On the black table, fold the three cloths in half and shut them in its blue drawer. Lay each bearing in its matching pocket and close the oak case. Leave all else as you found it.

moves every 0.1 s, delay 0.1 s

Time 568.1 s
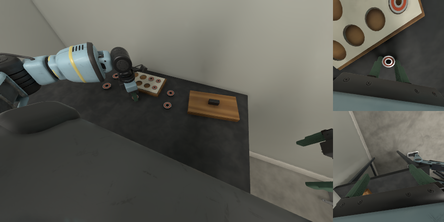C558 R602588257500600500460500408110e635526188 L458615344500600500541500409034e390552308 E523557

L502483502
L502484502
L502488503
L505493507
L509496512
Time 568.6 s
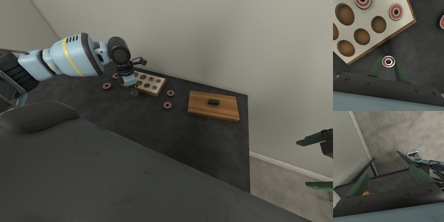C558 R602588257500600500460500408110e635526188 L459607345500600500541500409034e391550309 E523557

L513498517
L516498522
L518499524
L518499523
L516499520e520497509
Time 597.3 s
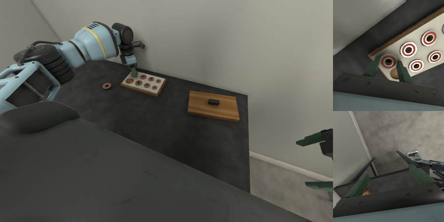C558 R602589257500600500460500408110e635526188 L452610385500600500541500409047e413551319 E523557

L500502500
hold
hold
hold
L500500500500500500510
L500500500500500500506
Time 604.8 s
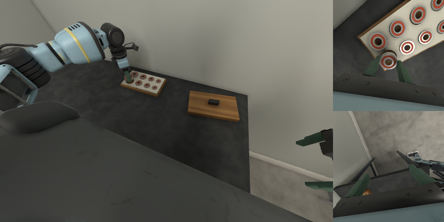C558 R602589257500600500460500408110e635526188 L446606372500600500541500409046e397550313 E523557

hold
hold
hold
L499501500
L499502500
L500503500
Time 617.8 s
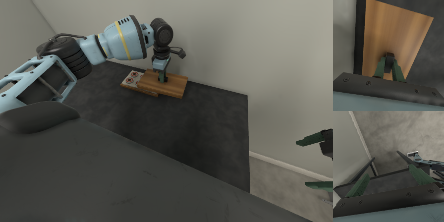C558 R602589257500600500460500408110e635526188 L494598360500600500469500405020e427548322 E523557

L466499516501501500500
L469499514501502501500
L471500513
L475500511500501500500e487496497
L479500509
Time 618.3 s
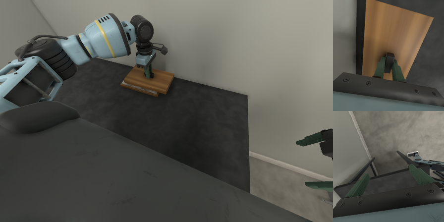C558 R602589257500600500460500408110e635526188 L476599368500600500465500406020e416548320 E523557

L485499507
L490500505
L494502503
L496504501
L498505501
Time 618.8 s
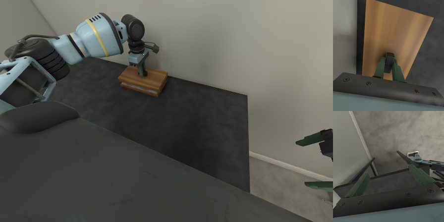C558 R602589257500600500460500408110e635526188 L468600372500600500465500406020e412547319 E523557

L498507500500501500500
L499507500
L499505500
L500502500
hold
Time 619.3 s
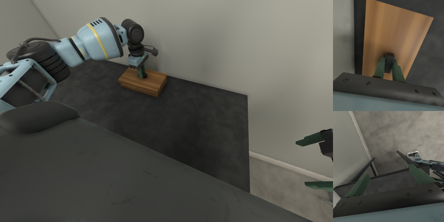C558 R602589257500600500460500408110e635526188 L467603372500600500464500407020e411549319 E523557

hold
L500500501
L499501501
L500502500
L500502500
L500501500
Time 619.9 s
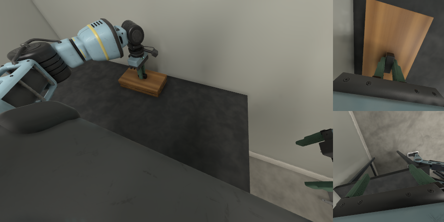C558 R602589257500600500460500408110e635526188 L467604372500600500464500407020e411549319 E523557

L500501500
L500502500
L500503500
L500502499
L500501499
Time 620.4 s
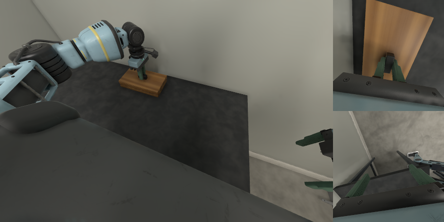C558 R602589257500600500460500408110e635526188 L467606372500600500464500407020e411550319 E523557

L500501500
L500501500
L500500500
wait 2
L500500500
L500501500
hold
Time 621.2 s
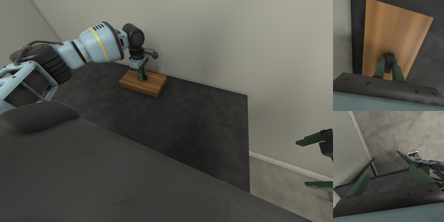C558 R602589257500600500460500408110e635526188 L467607372500600500464500407020e411550319 E523557

L500501500
hold
hold
L500500500
L500499500500500500521
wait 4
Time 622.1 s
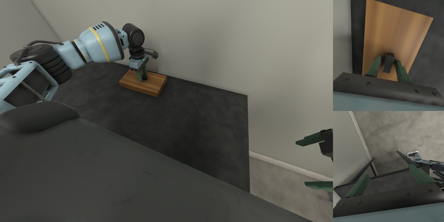C558 R602589257500600500460500408110e635526188 L467606372500600500464500407041e411550319 E523557

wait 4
L500501500
hold
hold
hold
L500496500500500500503
L500492500500500500507
L499489500
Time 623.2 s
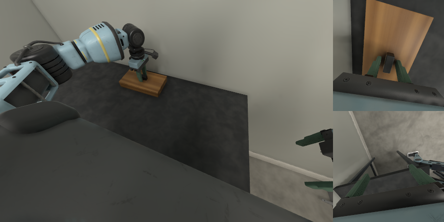C558 R602589257500600500460500408110e635526188 L467606372500600500464500407043e411550319 E523557

L499489499500500500504
L500488499
L500487499500500500504
L500486499
L500486499500500500506
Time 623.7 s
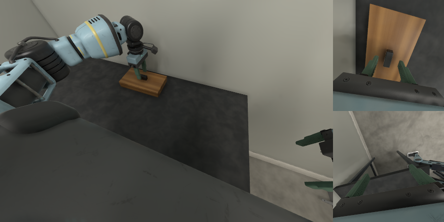C558 R602589257500600500460500408110e635526188 L467600372500600500464500407056e411548319 E523557

L499487496e498491501
L498487493500500500507
L497487489
L496487484500500500507
L495486480
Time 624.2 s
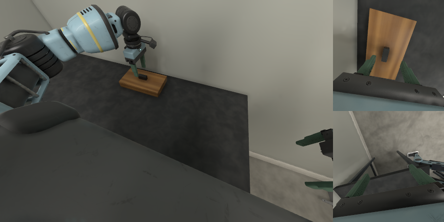C558 R602589257500600500460500408110e635526188 L466592368500600500464500407069e408544318 E523557

L495486477500500500507
L495486474
L494487472499500500507
L494487472
L494487472499500500507
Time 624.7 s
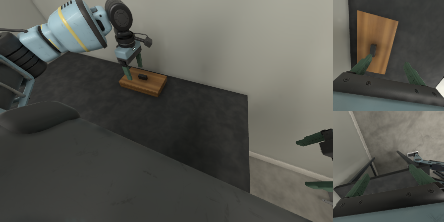C558 R602589257500600500460500408110e635526188 L463585355500600500464501407090e399542315 E523557

L494488472
L494489474500500500507e487493492
L495490476
L495491479500500500507
L496493483
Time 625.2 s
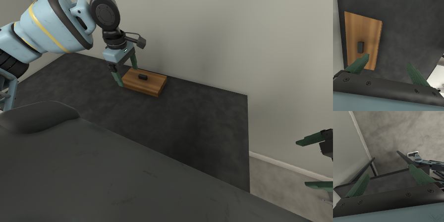C558 R602589257500600500460500408110e635526188 L460579341500600501465501407104e391540310 E523557

L497494487
L499497493
L500499498
hold
L500500500
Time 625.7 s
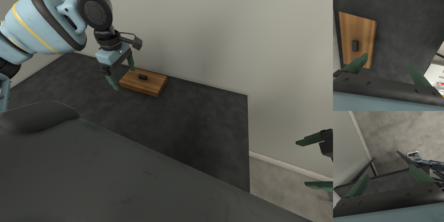C558 R602589257500600500460500408110e635526188 L458576335500600501464501407110e388539308 E523557

hold
hold
hold
hold
hold
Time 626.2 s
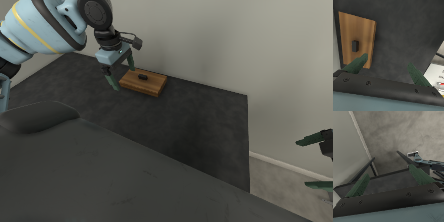C558 R602589257500600500460500408110e635526188 L459576335500600500464500407110e388539308 E523557

hold
hold
hold
hold
hold
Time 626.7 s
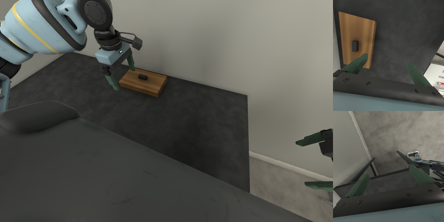C558 R602589257500600500460500408110e635526188 L458576335500600500464500407110e388539308 E523557

done
